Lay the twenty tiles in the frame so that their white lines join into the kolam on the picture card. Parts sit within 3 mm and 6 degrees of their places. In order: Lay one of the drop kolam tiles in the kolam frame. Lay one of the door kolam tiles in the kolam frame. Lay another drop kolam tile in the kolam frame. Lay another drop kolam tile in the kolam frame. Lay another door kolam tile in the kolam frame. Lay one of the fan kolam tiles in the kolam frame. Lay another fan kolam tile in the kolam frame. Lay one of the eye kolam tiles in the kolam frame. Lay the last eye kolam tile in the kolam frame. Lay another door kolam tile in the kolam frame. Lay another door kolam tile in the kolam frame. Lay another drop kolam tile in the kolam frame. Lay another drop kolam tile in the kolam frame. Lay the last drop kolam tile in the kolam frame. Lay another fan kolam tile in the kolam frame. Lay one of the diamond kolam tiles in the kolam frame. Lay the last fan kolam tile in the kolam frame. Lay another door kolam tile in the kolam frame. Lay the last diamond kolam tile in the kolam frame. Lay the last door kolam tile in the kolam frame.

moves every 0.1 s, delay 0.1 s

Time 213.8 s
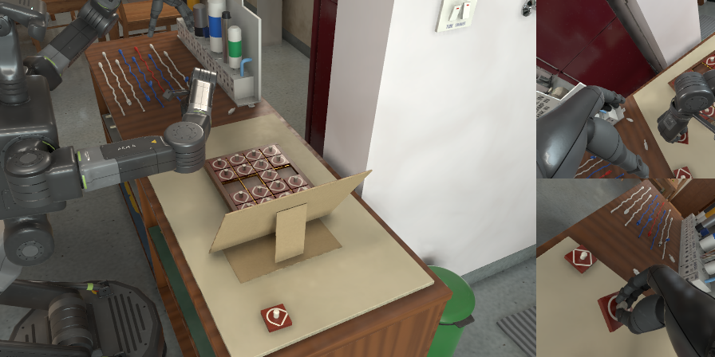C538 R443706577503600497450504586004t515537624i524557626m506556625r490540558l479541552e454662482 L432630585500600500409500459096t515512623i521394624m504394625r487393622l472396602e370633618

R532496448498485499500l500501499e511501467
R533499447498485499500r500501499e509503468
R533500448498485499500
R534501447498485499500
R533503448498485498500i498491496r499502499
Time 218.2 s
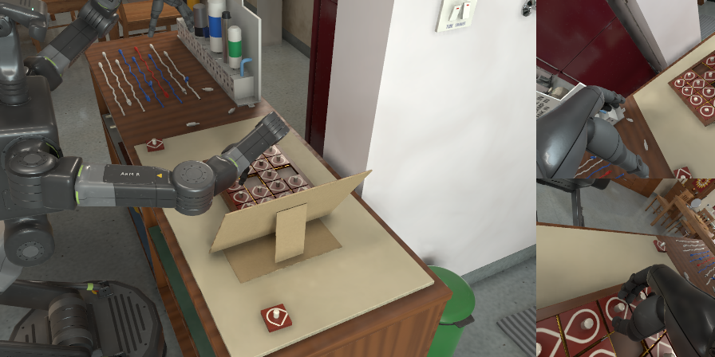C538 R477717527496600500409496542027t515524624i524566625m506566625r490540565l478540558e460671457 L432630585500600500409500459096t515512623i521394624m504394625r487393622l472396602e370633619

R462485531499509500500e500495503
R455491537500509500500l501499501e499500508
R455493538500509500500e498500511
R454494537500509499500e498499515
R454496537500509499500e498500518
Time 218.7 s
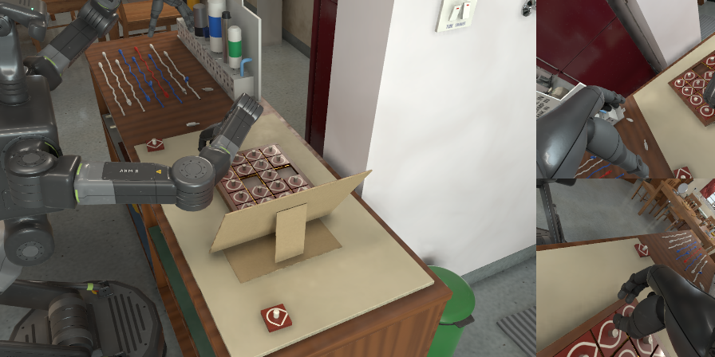C538 R460709541497600500416497555023t515528624i524566625m506566625r490540566l479539559e460668458 L432630585500600500409500459096t515512623i521394624m504394625r487393622l472396602e370633619

R455497537501509499500e497499521
R455498538501509500500e495498524
R455499537501509500500e494497527
R454500537500509500500e493496530
R455502536500509499500e491497532
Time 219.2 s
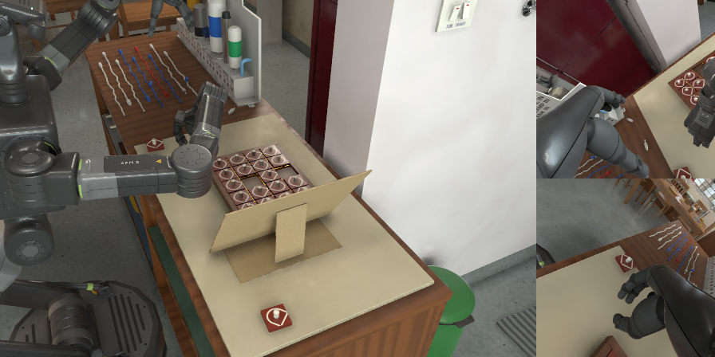C538 R438709559498600500425499567023t515528624i524566625m506566625r490540566l479539560e458667469 L432630585500600500409500459096t515512623i521394624m504394625r487393622l472396602e370633619

R455502537500509499500e489495533
R456504536501509499500e486495535
R457505535501509499500e485496535
R462506531501509499500e485497530
R469508525500508500500e486498527
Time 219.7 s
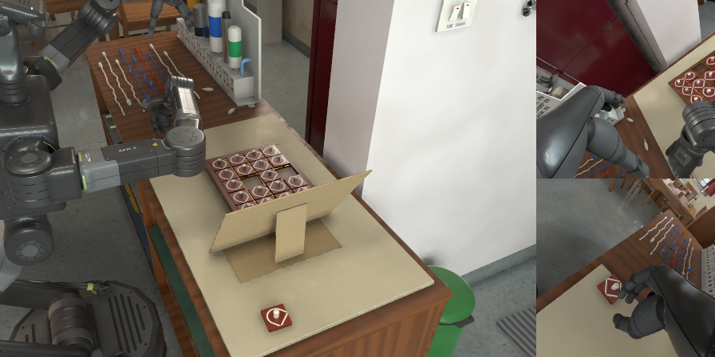C538 R417711577500600500436500577023t515528624i524566625m506566625r490540566l479539560e452664485 L432630585500600500409500459096t515512623i521394624m504394625r487393622l472396602e370633618

R479507517500506500500
R487506509500504500500
R494502503
R497500500501501500500
R499499499
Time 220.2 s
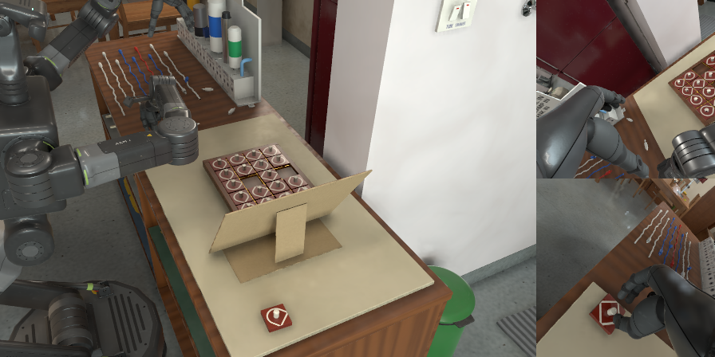C538 R407714586500600499443501583023t515528624i524566625m506566625r490540566l479539560e448664493 L432630585500600500409500459096t515512623i521394624m504394625r487393622l472396602e370633618

hold
hold
hold
R501504498
R501510498t500502500i500498500m500498500
R501515498t500504499m500499500
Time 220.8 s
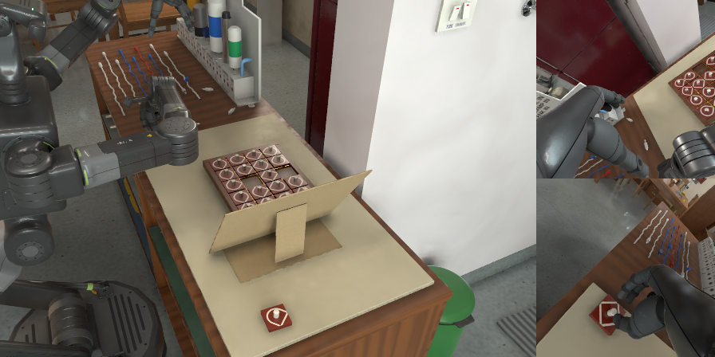C538 R407715586500600500444500583023t515528624i524566625m506566625r490540566l479539560e448664493 L432630585500600500409500459096t515512623i521394624m504394625r487393622l472396602e370633618

R501515499t500502500m500499500
R500512499
R500509499t500505499i500497499m500497499r500500498l500500499
R499506499t500503500i500496500m500496500r501500500l501500500
R500504499t500503500
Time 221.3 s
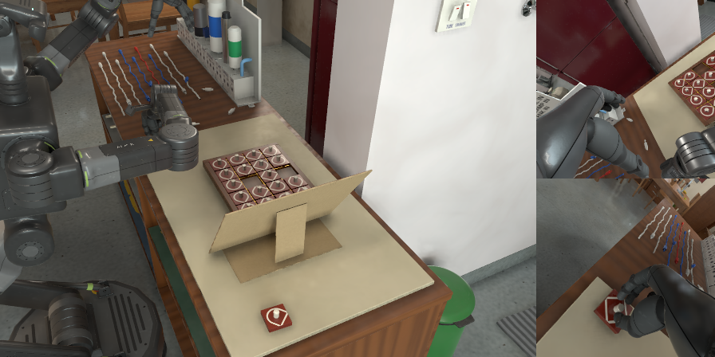C538 R408721586500600500444500583018t515531624i524563625m506564625r490540566l479539559e447668493 L432630585500600500409500459096t515512623i521394624m504394625r487393622l472396602e370633618

R500502499t499502501i500497501m500497501r500500501l500500501
R500501499t500503500i500496500m500496500
Rt500504500i500495500m500495500
Rt500505500i500494500m500495500
Rt500501500i500499500m500499500
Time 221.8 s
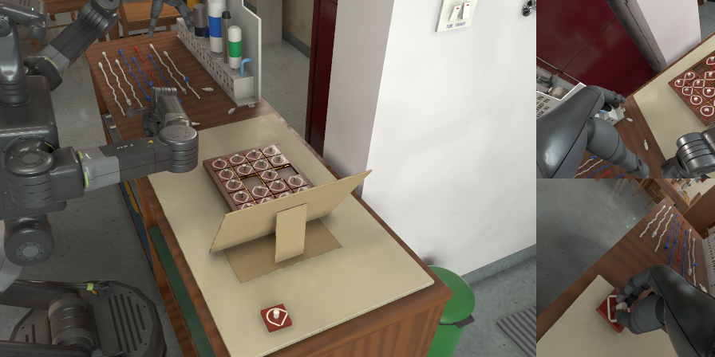C538 R408723586500600500444500583008t515535624i524558626m506558625r490540566l478539560e447669493 L432630585500600500409500459096t515512623i521394624m504394625r487393622l472396602e370633618

Rt501507497i499497498m500498498r500500499l500500499
R500500498t501513495i498494497m500495497r500500497l501500497
R499497498t502517493i498492496m499493496
R499492499r500500497l501501497
R499482499500499499500t502515495i498491497m499492497r500500497l501501497
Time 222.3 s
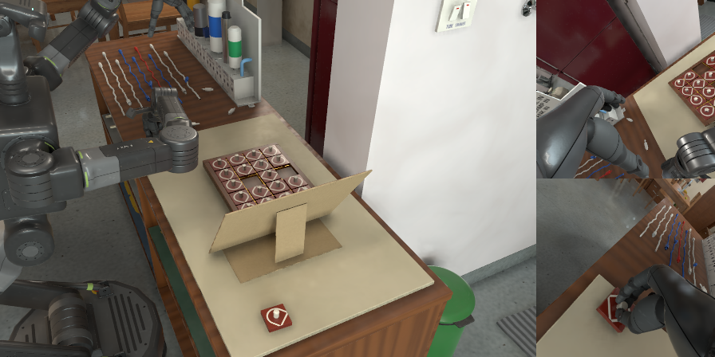C538 R408723585500600500444500583005t515537624i524556625m506557625r490540564l479539558e447669493 L432630585500600500409500459096t515512623i521394624m504394625r487393622l472396602e370633618

R500471499t501514495m500492497r500500497e500481503
R507464493499498498500r500500497l500500498
R520462485i498492497r500500497l500500498
R535470475499498498500
R546480469r500501498l500501498
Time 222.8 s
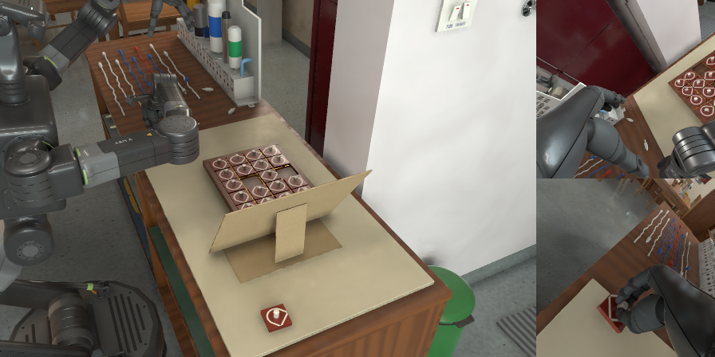C538 R410711584502600499442502581003t515538623i524556625m506557625r490540560l479540554e449661491 L432630585500600500409500459096t515512623i521394624m504394625r487393622l472396602e370633618

R550489466499498499500
R551493465499498499500e514499466
R552494465498498498500m500492496r500501498l500501499
R551495465
R551497465499499498500
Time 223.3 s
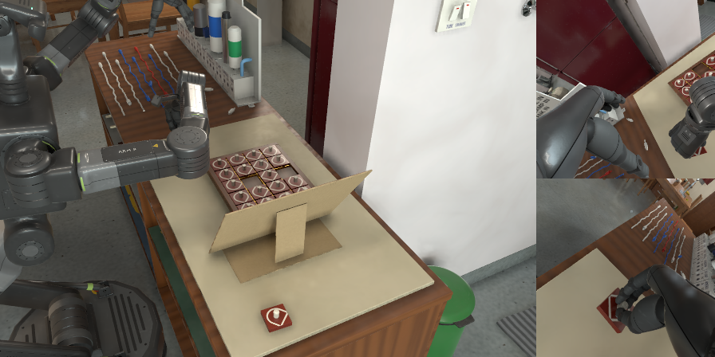C538 R435704568504600498440504580003t515538623i524556625m506557625r490541557l478541552e457660475 L432630585500600500409500459096t515512623i521394624m504394625r487393622l472396602e370633618

R552499464499498498500r499502499
R552500464e506501474
R552501464499498499500e504500477
R551501465499498498500e503500480
R551502465e502502484
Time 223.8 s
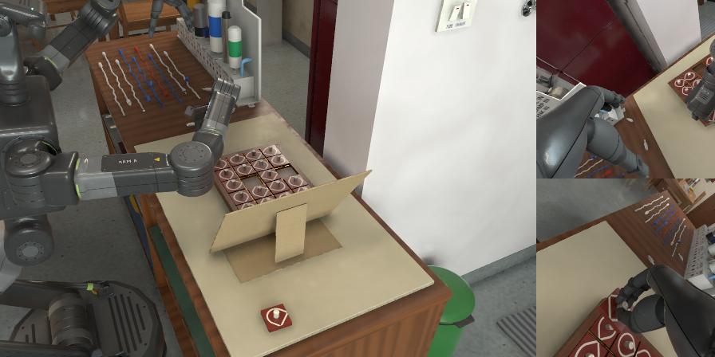C538 R462704550507600497438507578003t515538623i524556625m506557625r490543556l478542551e460661459 L432630585500600500409500459096t515512623i521394624m504394625r487393622l472396602e370633619

R550505465499499498500e502503489
R551506466499499498500e501502492
R545509469499498498500e500503496
R535514475499498498500e500505500
R522516484
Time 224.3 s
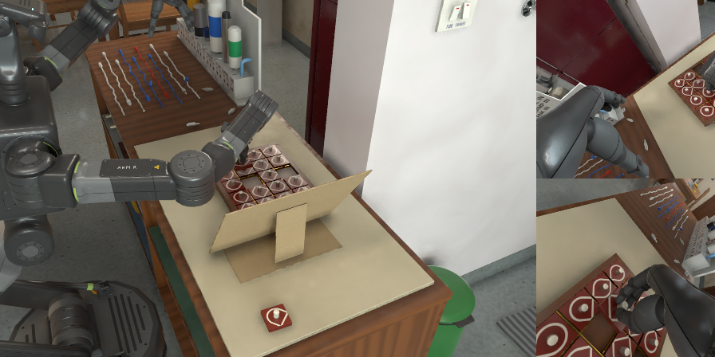C538 R484707536509599496436509577003t515538623i524556625m506557625r490543556l478542551e461662455 L432630585500600500409500459096t515512623i521394624m504394625r487393622l472396602e370633619

R511515491
R504510496500499499500
R501504499
hold
hold
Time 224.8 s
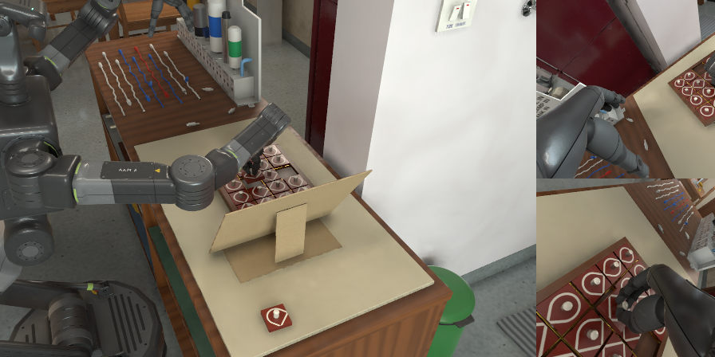C538 R491714532511599496435510575003t515538623i524556625m506557625r490543556l478542551e461665455 L432630585500600500409500459096t515512623i521394624m504394625r487393622l472396602e370633619

hold
R499500499502497502500
R499502498504493503500
R499505498504494503500t500513496
R499506499
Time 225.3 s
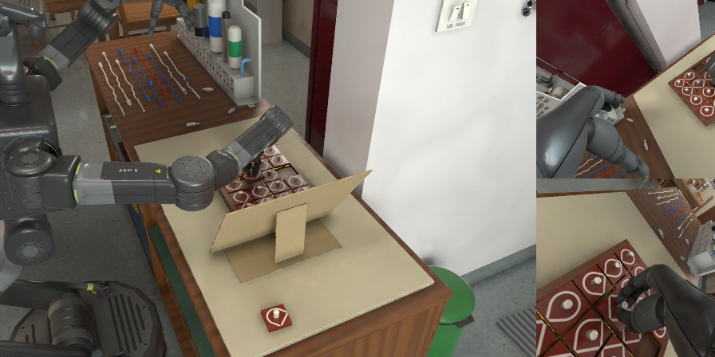C538 R491714532509600500431506572003t515538623i524556625m506557625r490543556l478542551e460666456 L432630585500600500409500459096t515512623i521394624m504394625r487393622l472396602e370633619

R499506499
R498506500
R495505500
R493503501
R495502500501500503500
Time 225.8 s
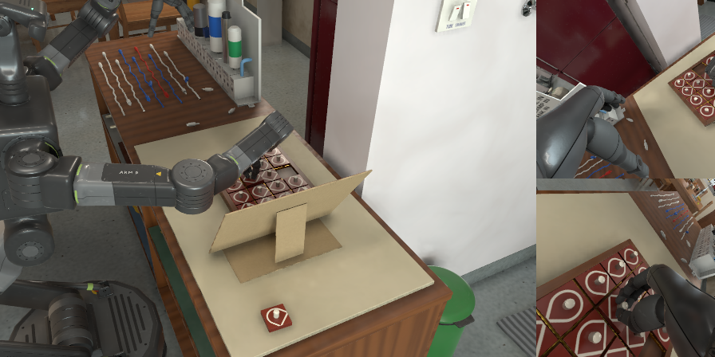C538 R490718532508600501430505571004t515537624i524555625m506557625r490543556l478542551e460669455 L432630585500600500409500459096t515512623i521394624m504394625r487393622l472396602e370633619

R499503500502500506500
R501505499503500509500
R502506498503500509500t501515494
hold
hold
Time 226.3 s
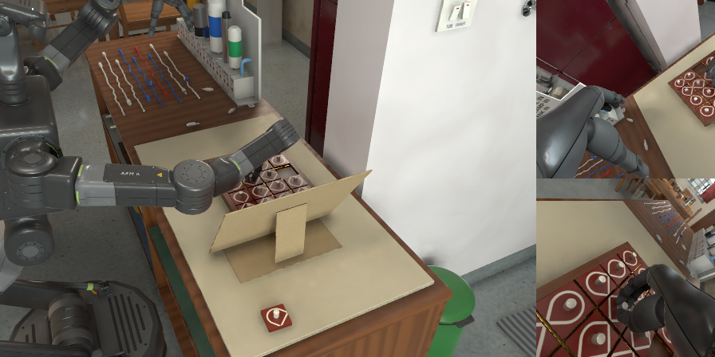C538 R490720532497600504430495572003t515537624i524555625m506557625r490543556l478542551e460671458 L432630585500600500409500459096t515512623i521394624m504394625r487393622l472396602e370633619

hold
hold
R499500499t500507498i499497499m500496499
R500499498t500499500i500499500m500499500
Ri500501500m500501500
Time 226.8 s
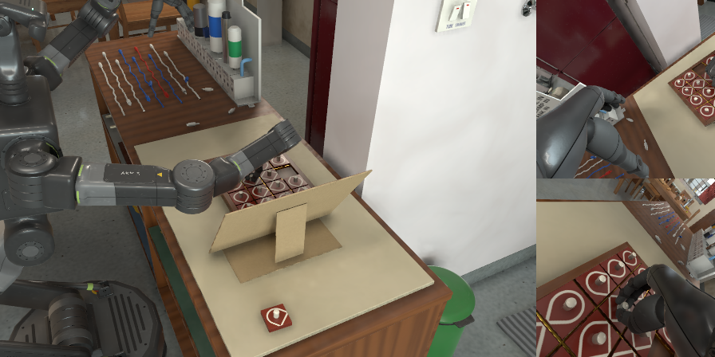C538 R490720532497600504430495572004t515537624i524555625m506557625r490543556l478542551e459671459 L432630585500600500409500459096t515512623i521394624m504394625r487393622l472396602e370633619

Rt500498500i500501500m500502500
Rt500498500i500502500
Rt500497500i500503500m500502500
Rt500492500i500509499m500507499r500499504l501498502
Rt501491501i500508500m500508500l501497503
R499498499t501491500m501505500r500498507l500498505
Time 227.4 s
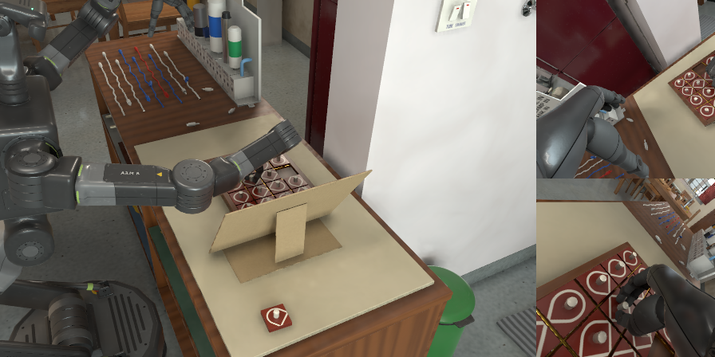C538 R490720532497600504430495571013t514533624i524560625m506561625r490543557l478541552e459671459 L432630585500600500409500459096t515512623i521394624m504394625r487393622l472396602e370633619

R499496500t501494501r500500504
R500495500499500501500t500496500m500499500r500501503
R500492500497500502500t500502500r500500502l501500502
R500486498493499503500t500504500
R500479495491497503500l501500502
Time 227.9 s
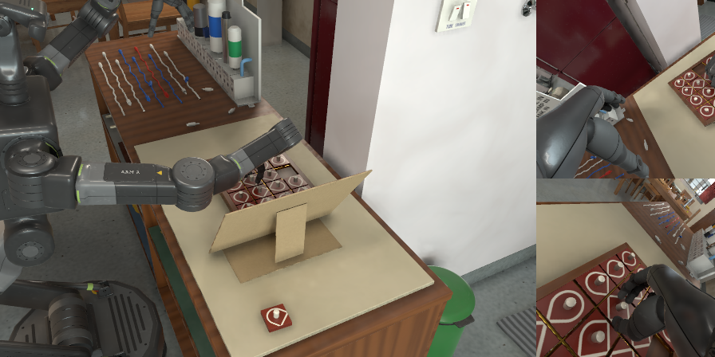C538 R491718532496600503430495572027t515524624i524566625m506566625r490542563l478539557e459670461 L432630585500600500409500459096t515512623i521394624m504394625r487393622l472396602e370633619

R501473487493491502500r500499501l500500502
R502471477497485501500r500499501
R504469465501482500500r500499501
R505467456505482499500r500500501e505483476
R505466450508483498500r500500501e506484461
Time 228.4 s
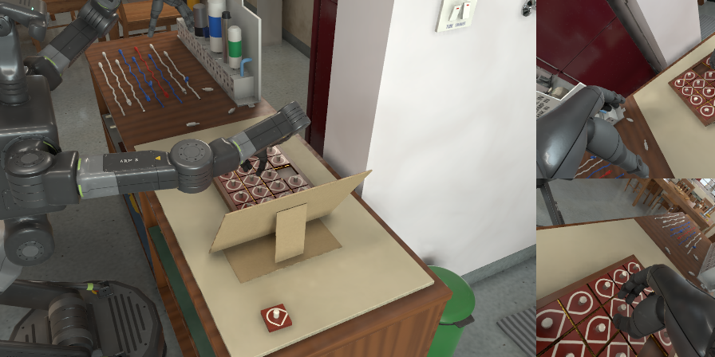C538 R492705522494600494418498557023t515528624i524566625m506566625r490540565l478539559e460661463 L432630585500600500409500459096t515512623i521394624m504394625r487393622l472396602e370633619

R505464447511484497500
R505464448513486496500
R506464447514488496500
R506464448516491495500
R507465448517494494500
